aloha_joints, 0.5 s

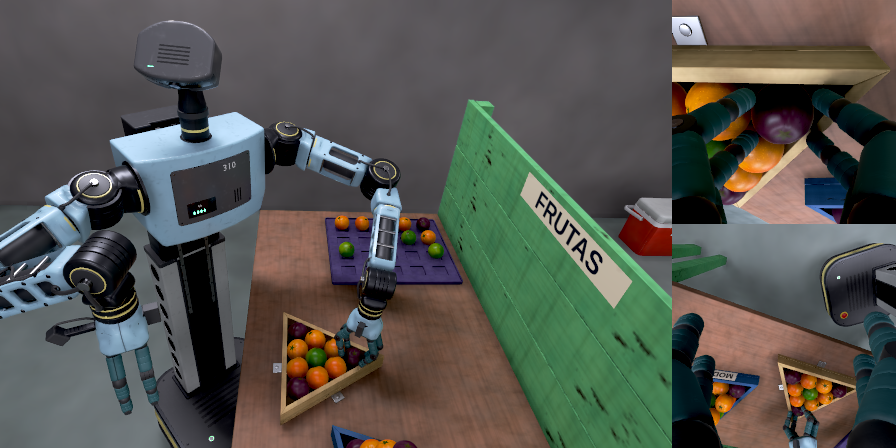R joints 66 70 -43 116 93 -115 -119, 402 -317 324, 0 0 -100, -96 29 0, 112, tips 19 -66 131, 19 66 131, -19 66 131, -19 -66 131. L joints 76 40 -100 89 -93 62 68, 491 142 57, 0 -20 -98, 94 33 -7, 40, tips 19 28 131, 19 -28 131, -19 -29 131, -19 26 130. Torso joints 753. Base. Camera 891 -398 928, -56 59 -58, 68 73 8
[1.321, 0.704, -1.749, 1.547, -1.619, 1.074, 1.181, 0.35, 0.019, 0.028, 0.131, 0.019, -0.028, 0.131, -0.019, -0.029, 0.131, -0.019, 0.026, 0.130, 1.151, 1.220, -0.752, 2.033, 1.627, -2.006, -2.078, 1.00, 0.019, -0.066, 0.131, 0.019, 0.066, 0.131, -0.019, 0.066, 0.131, -0.019, -0.066, 0.131, 0.753, 0.000, 0.000, 0.000]

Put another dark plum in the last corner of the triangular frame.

[1.352, 0.745, -1.736, 1.598, -1.605, 1.108, 1.187, 0.38, 0.019, 0.029, 0.131, 0.019, -0.030, 0.131, -0.019, -0.030, 0.131, -0.019, 0.030, 0.131, 1.151, 1.221, -0.751, 2.034, 1.628, -2.006, -2.077, 1.00, 0.019, -0.066, 0.131, 0.019, 0.066, 0.131, -0.019, 0.066, 0.131, -0.019, -0.066, 0.131, 0.753, 0.000, 0.000, 0.000]
